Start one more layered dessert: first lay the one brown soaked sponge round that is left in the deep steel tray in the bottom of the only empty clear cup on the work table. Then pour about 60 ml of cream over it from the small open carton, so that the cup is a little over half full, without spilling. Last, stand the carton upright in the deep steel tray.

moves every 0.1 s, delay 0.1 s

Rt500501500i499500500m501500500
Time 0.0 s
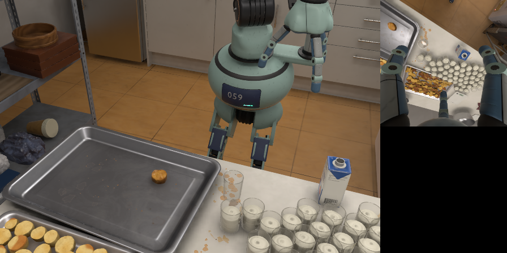C536 R561591432500600500593500464142t500418647i571541647m429541647e553518518

R497503500500501500500t500512500i490494500m510494500
R492507500500503500500
R484513501500506500500t500510499i491495499m509495499
R476520502500509500500t500507499i491495499m509495499
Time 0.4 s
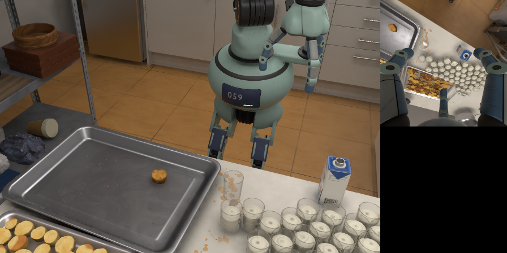C536 R558593432500600500592500462125t500429647i561535647m439535647e553518518

R470524502500511500500t500506500i490495500m510495500
R468526502500512500500t500505500i490494500m510494500
R467526502500512500500t500506500i489494500m511494500
R468526503500511501500t500507500i490494500m510494500
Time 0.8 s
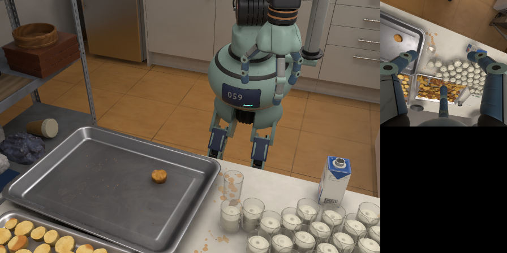C536 R545604433501600500585499447104t500437647i550529647m450529647e549519517

R467527503500512501500t500508500i490494500m510494500
R468526502500512500500t500508500i496497500m504497500
R467527502500512500500t500509500i496497500m504497500
R468526502500512501500t500509500i497498500m503498500
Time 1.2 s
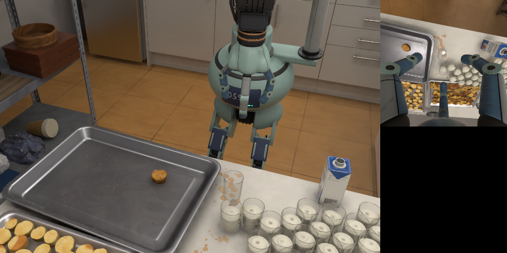C536 R531616434501600500574499432082t500446646i541523647m459523647e545521514

R468526503500511501500t500505500
R468527503500511500500t500508499i488493498m512493498
R468527502500512500500t500504500i499500500m501500500
R468526502499512501500t500512498i487493497m513493497
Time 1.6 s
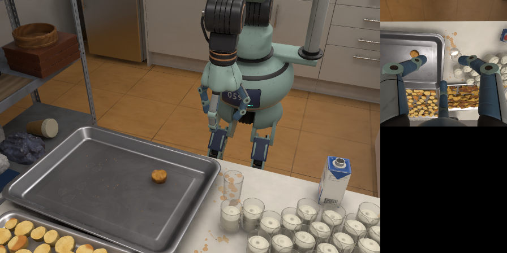C536 R517628436501600500561500421065t500456646i534519646m466519646e539525510

R468526502499512501500t500500501i504503501m496503501
R468527503500512501500
R468526502500511500500
R468526502500512500500
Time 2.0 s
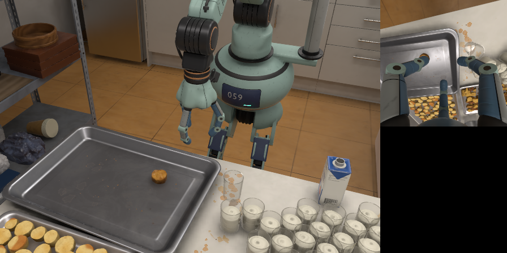C536 R503639437500600500545500411066t500458647i535520647m465520647e532530505

R468527502500512501500
R468527502500512501500i501500500
R468526503500512501500
R469525502499511500500
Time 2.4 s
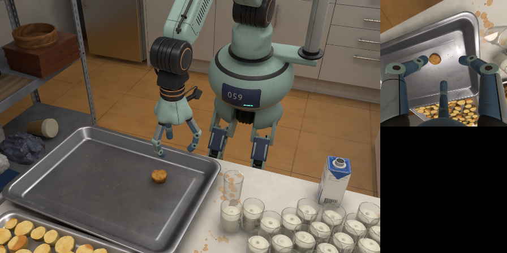C536 R489651438500600500528500404069t500457647i537521647m463521647e524538500

R476520502499509500500
R484514502500506501500
R491507500500503501500
R496504500
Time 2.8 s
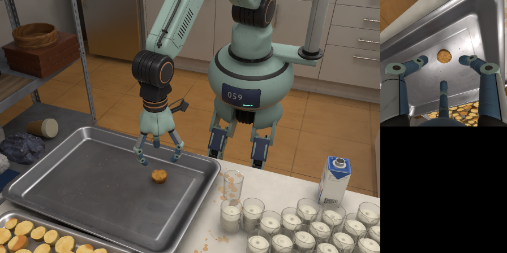C536 R479659439500600500517500401069t500457647i537521647m463522647e517544498

hold
hold
Rt500502500i499499500m501499500
R502504499t500506500i495497500m504497500
R504509499
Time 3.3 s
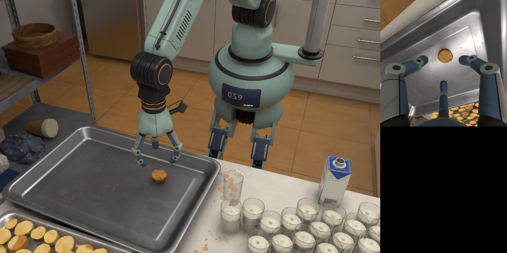C536 R479659439500600500516500401069t500457647i537521647m463521647e516545497

R505514498t500506500i495498500m505497500
R506518498t500505500i496498500m505497500
R504517499t500503499i497498499m503499499
R503515500i499499500m501500500
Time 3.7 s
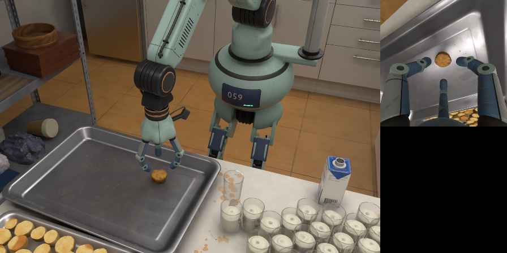C536 R481665438500600500517500401056t500465647i532518647m469518647e516548495

R501514500i499499500m501500500
R500514500
R500512500m501499500
R500510500
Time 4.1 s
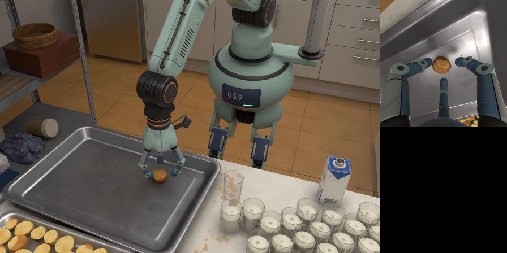C536 R481671438500600500517500401053t500466646i530517647m470518647e515552493

hold
R500501500
Rt500505500i495497500m505497500
Rt500511500i490494500m510494500
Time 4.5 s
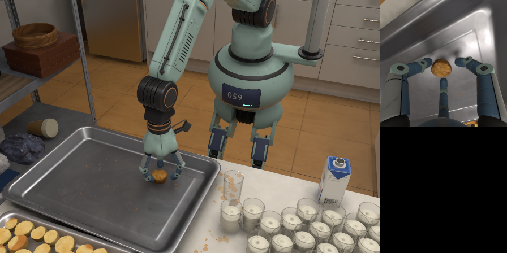C536 R481674438500600500517500401052t500466646i530517647m471517647e515553492

Rt500511500
Rt500501500i497499499m503498499
Rt500501500i497499499m503498499
Rt500501500i498499499
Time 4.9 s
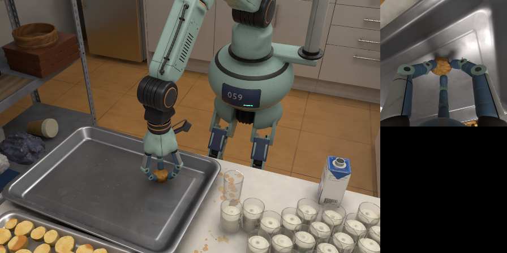C536 R481674438500600500517500401034t500474646i521512646m479512646e515553492

hold
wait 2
R500495500
R501489500
R502480499m501500500
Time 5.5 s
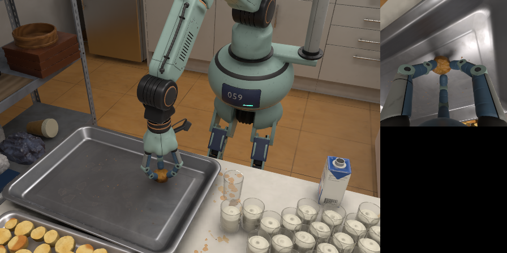C536 R482672438500600500517500401029t500476646i519511646m481511646e515553493

R504472498
R509468497t500501500
R512470496
R510478497
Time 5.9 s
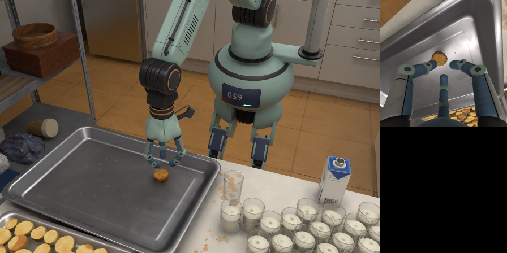C536 R484660437500600500517500401028t500477646i519511646m482511646e518546496

R506486498t500501500
R503494499t500499500i502501501m499500501
Rt500501500i499500500m501499500
Rm501499500
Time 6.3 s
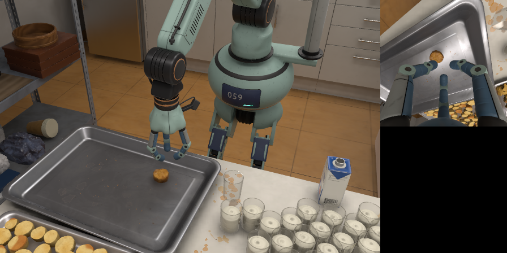C536 R487655436500600500517500401029t500477646i520512646m481511646e521542498

Ri499499500
Rt500493501i506503501m493504501
R497502501t500481501i517509501m482510501
R494505503t500480500i517510500m482511500
R490509505
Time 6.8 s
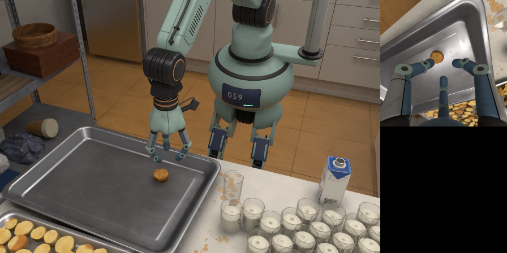C536 R486656436500600500517500401050t500466647i528516647m472516647e521542497

R488512506
R490511506
R494507504m499500500
R497503502
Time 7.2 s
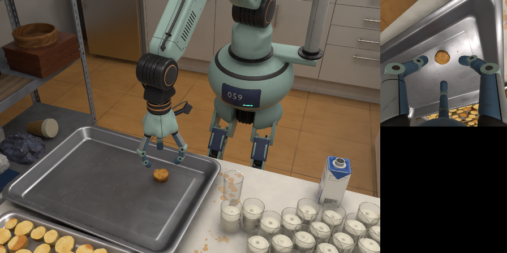C536 R482660439500600500517500401069t500457646i537521646m463522646e518545497

hold
R499500500
hold
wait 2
R500507500t500505500i496498500m504498500
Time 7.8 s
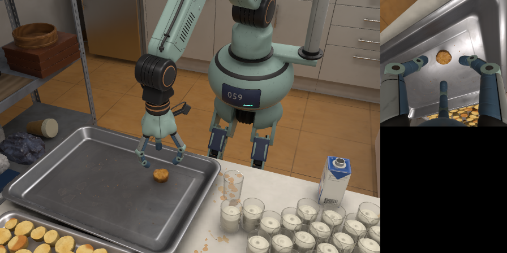C536 R481661439500600500517500401069t500457646i537521646m463521646e517545497

R499514500
R499521499t500505500i496498500m504498500
R499525499t500505500i496498500m504498500
R500522499t500504500i496498500m504498500
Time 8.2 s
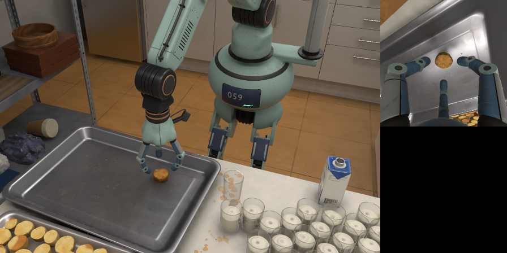C536 R481668439500600500517500401060t500462647i533519646m467519646e516548495

R500518500t500501500i499499500m502499500
R500515501t500501500i498499500m502498500
R500512500t500502500i499499500m502499500
R500507500
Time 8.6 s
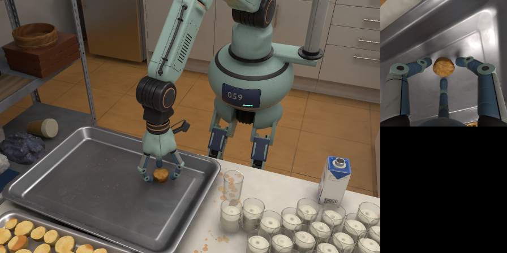C536 R481675439500600500517500401054t500465647i530518646m470517646e514553493

R500502500t500501500i501500500m501500500
Ri500499500
Rt500511500i490494500m510494500
R500500500i490495500
Rt500505500i491495500
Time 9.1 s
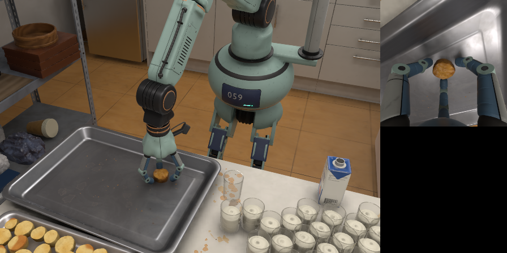C536 R481677439500600500517500401048t500469647i529516646m473516647e514554492

Rt500504500
Rt500503499i498499499
Rm502499499
Rt500503499i498499499m503498499
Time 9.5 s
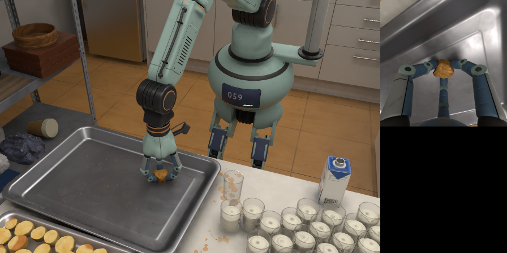C536 R481677439500600500517500401032t500477646i522513646m480512647e514554492

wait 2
R500495500
R500489500
R502479499
R504472499
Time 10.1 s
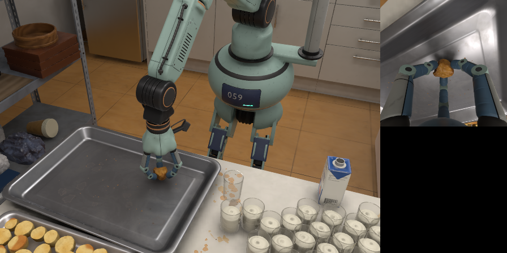C536 R481673439500600500517500401030t500478646i521512646m481511646e515553493

R508468497
R512470496
R511478496
R507486498
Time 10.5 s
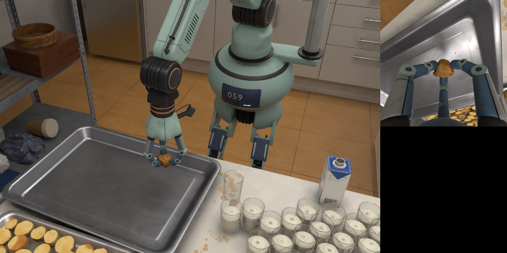C536 R485660437500600500517500401029t500478646i521512646m481511646e519545496

R503494499
hold
hold
hold
R505498498500502500500
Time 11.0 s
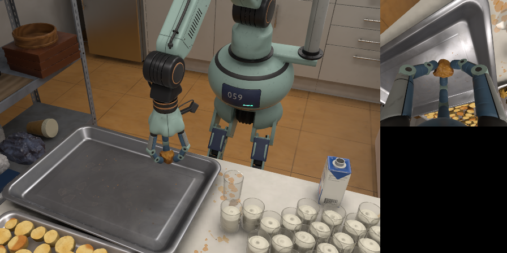C536 R486658437500600500517500401029t500478646i521512646m481511646e520543497

R512496496500505500500
R524493493500509500500
R534489489500512500500
R541487486500514500500
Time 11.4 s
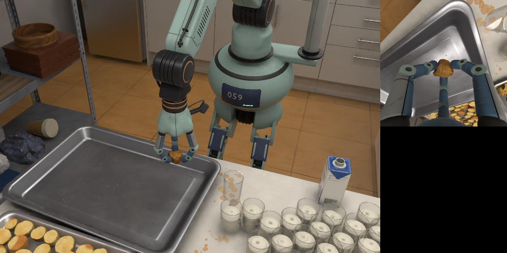C536 R493656435500600500507500400029t500478646i521512646m481511646e523542497

R546486486500516500500
R546486486500516500500
R546486485500516499500
R542487486500515499500
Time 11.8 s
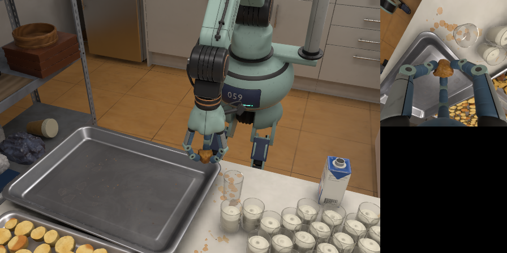C536 R513650428499600500483500401029t500478646i521512646m481511646e533538496

R538489488500513500500
R526492492500509500500
R516495495500506499500
R507498497500503499500
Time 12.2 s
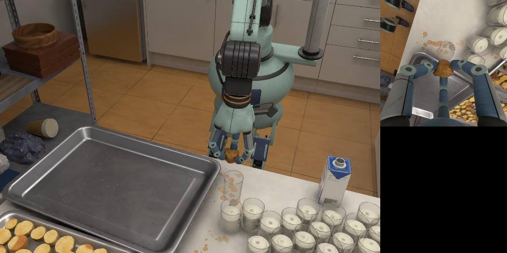C536 R527645423499600500466500406029t500478646i521512646m481511646e540537496

hold
R501500500
hold
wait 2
R500505500
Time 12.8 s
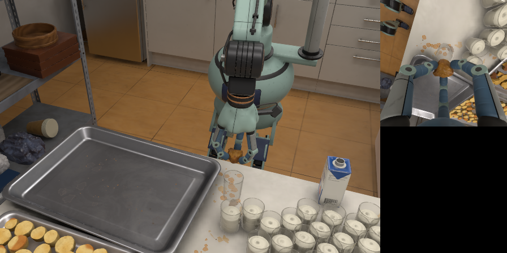C536 R528645423500600500465500406029t500478646i521512646m481511646e541537495

R501510500
R502517500
R502522500
R501519500
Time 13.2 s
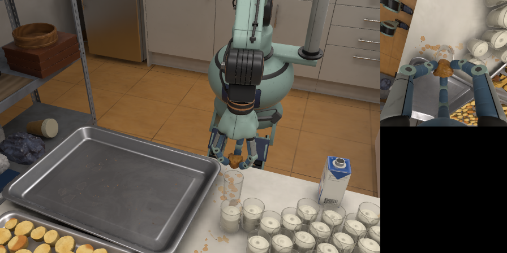C536 R529650423500600500465500406029t500478646i521512646m481511646e541539494

R501514500
R501511500
R501511500
R500509500
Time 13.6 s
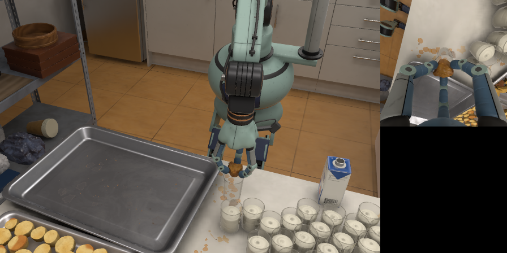C536 R529657423500600500465500406029t500478646i521512646m481511646e540542491

R500506500
R500504500
hold
hold
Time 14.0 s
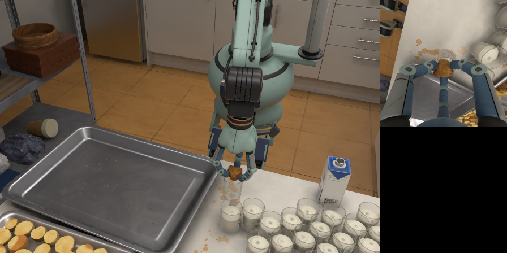C536 R529659423500600500465500406029t500478646i521512646m481511646e540543490

hold
Rt500499500i499500500m500500499
Rt500495500i503502500m496502500
Rt500491500i506504500m492505500
Rt500490500i507504500m491505500
Rm494504500
hold
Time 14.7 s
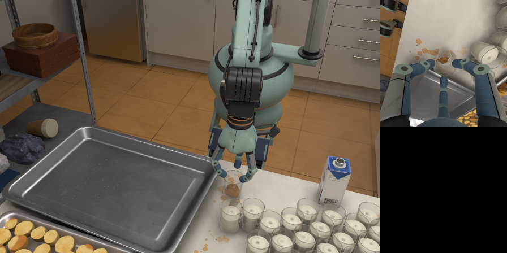C536 R529659423500600500465500406043t500470646i525515646m475515646e540543490

hold
hold
R500498500t500492500i508504500m493504500
R500494500
R500487500
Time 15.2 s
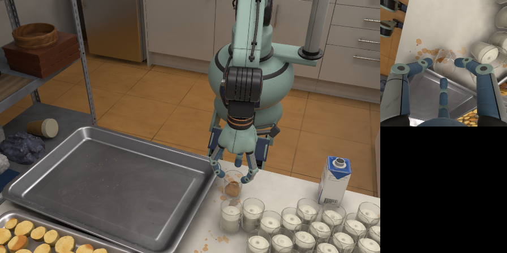C536 R529659423500600500465500406053t500465646i529517646m471517646e540543490

R500480500
R500479500
R500484500
R500491500
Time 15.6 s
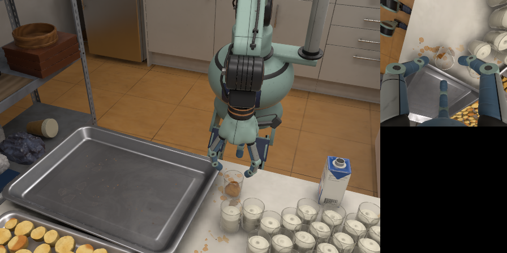C536 R529652423500600500465500406066t500459646i536520646m465520646e541540493

hold
hold
R500500500
hold
R502501500t500488500i510506500m489506500
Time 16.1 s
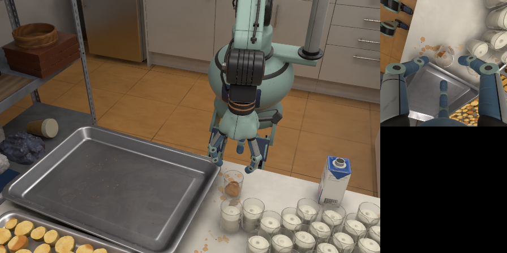C536 R529649423500600500465500406066t500459646i536520646m465520646e541539494

R506503502t500478500i519511500m480511500
R510505503i517510500m482510500
R513506504
R514507505
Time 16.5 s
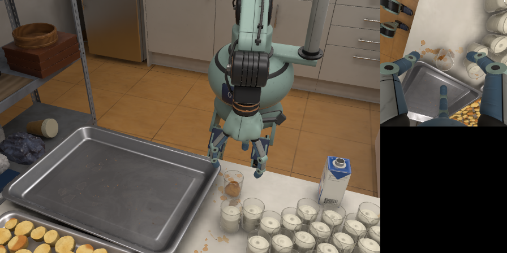C536 R533651424500600500465500406105t500439647i552530647m448530647e542538494

R514507504
R515507504
R515507505
R515506505
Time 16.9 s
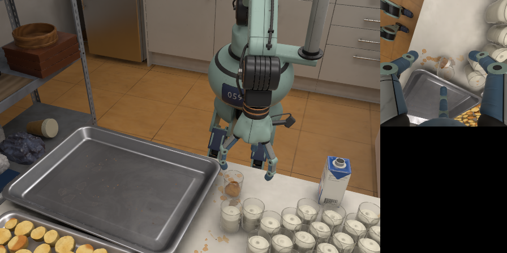C536 R539654425500600500465500406109t500437646i554531647m446531646e544538493

R515507504
R513506503
R511505503
R507503503
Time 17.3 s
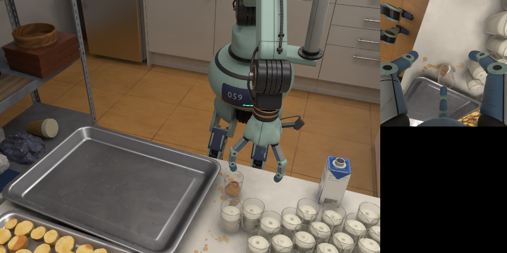C536 R545657427500600500465500406109t500437646i554531646m446531646e547538493

R503502502
R501501500
hold
hold
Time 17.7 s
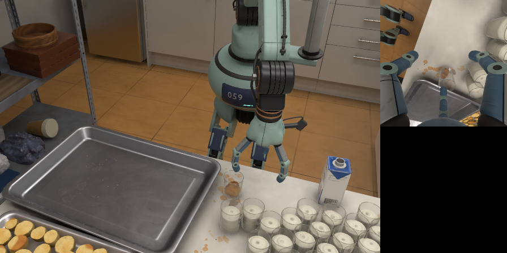C536 R546658427500600500465500406109t500437646i554531646m446531646e548538493

hold
R500505500
R500510500
R500516500
R500519500
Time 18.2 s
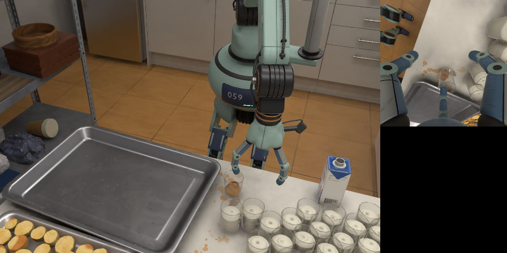C536 R546661427500600500465500406109t500437646i554531646m446531646e548539492

R500517500
R500513500
R499509499
R498507497
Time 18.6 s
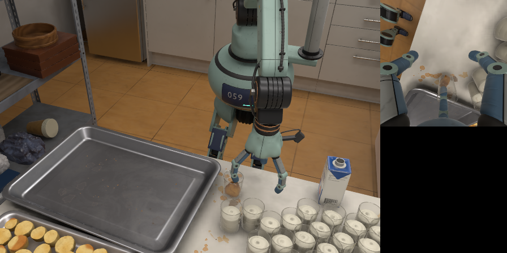C536 R546667427500600500465500406109t500437646i554531646m446531646e548543489

R498504494
R497501492
R497500492
R497501493
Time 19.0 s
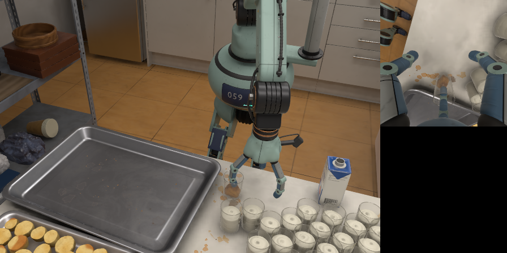C536 R545669425500600500465500406110t500437646i554531646m445531646e547546487

R497501493
R498500494
R499500497
hold
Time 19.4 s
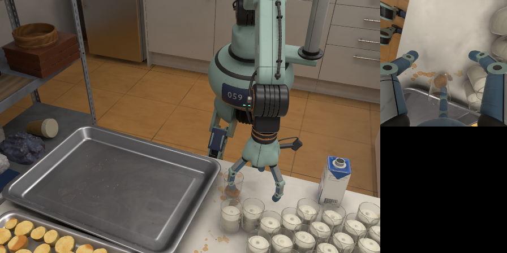C536 R544669422500600500465500406110t500437646i554531646m445531646e547548486

hold
R500503500
R500506500
R500508500m500500501
R500508501
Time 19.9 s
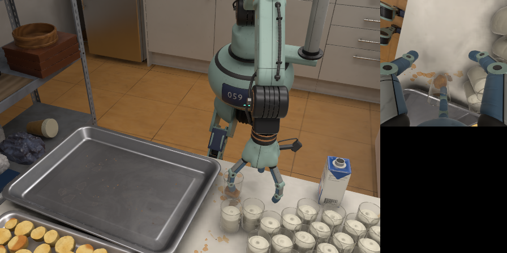C536 R544670422500600500465500406110t500437646i554531646m445531646e547548485

R500507501
R500505501
hold
R500499501
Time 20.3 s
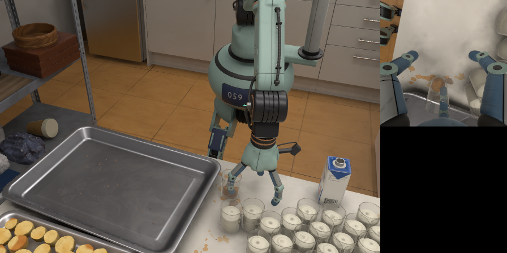C536 R544673422500600500465500406110t500437646i554531646m445532647e547550484

R501493502
R501488502
R501486502m501500499
R501489502m500500499
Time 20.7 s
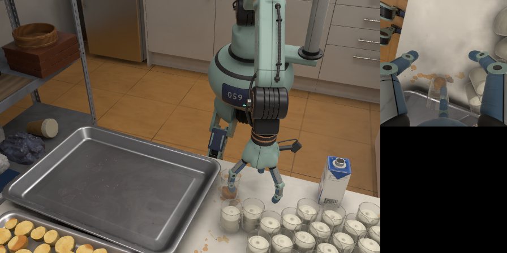C536 R544670423500600500465500406110t500437646i554531646m445532647e547548486

R501493501
hold
hold
hold
